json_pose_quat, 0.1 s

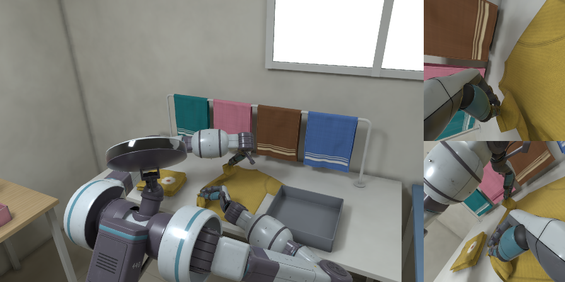R 609 52 884, 2 96 -26, 100 -2 1, 0, tips 22 48 154, 31 66 155, 6 60 154. L 893 22 917, 1 67 -74, -98 17 14, 0, tips 22 -45 154, 30 -63 155, 7 -60 154. Base. Camera -527 -597 1816, 79 42 -44, 44 -90 -4
{"right": {"position": [0.609, 0.052, 0.884], "rotation": [0.423, -0.567, -0.558, -0.435], "gripper": 0.000, "thumb": [0.022, 0.048, 0.154], "index": [0.031, 0.066, 0.155], "middle": [0.006, 0.060, 0.154]}, "left": {"position": [0.893, 0.022, 0.917], "rotation": [0.227, -0.583, 0.729, 0.278], "gripper": 0.000, "thumb": [0.022, -0.045, 0.154], "index": [0.030, -0.063, 0.155], "middle": [0.007, -0.060, 0.154]}, "base": [0.000, 0.000, 0.000]}

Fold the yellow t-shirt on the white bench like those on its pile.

{"right": {"position": [0.609, 0.050, 0.884], "rotation": [0.423, -0.566, -0.555, -0.438], "thumb": [0.024, 0.076, 0.142], "index": [0.029, 0.048, 0.147], "middle": [0.007, 0.052, 0.149]}, "left": {"position": [0.893, 0.019, 0.917], "rotation": [0.228, -0.581, 0.730, 0.279], "thumb": [0.024, -0.073, 0.143], "index": [0.028, -0.044, 0.147], "middle": [0.007, -0.053, 0.150]}}
